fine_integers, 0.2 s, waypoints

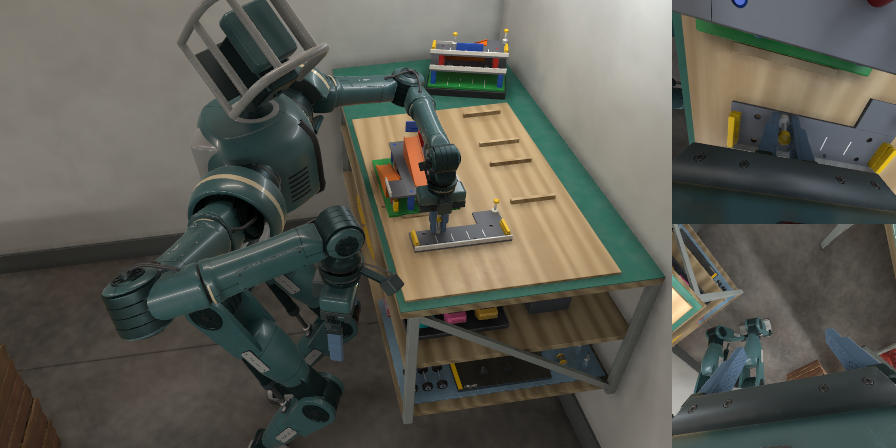R 287 -385 257, 0 0 -100, 0 -100 0, 110. L 410 146 29, 0 1 -100, 94 34 0, 15. Base. Camera 447 -1041 1071, -18 73 -66, 98 21 -4
28662,-38505,25682,-31409,-4,-14,11000,41022,14590,2946,-17962,-25712,-134,1457,0,0,0

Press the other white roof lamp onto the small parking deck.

28730,-38492,25685,-31411,-1,1,11000,41026,14589,3346,-17945,-25694,-108,0,-15,-1,-1
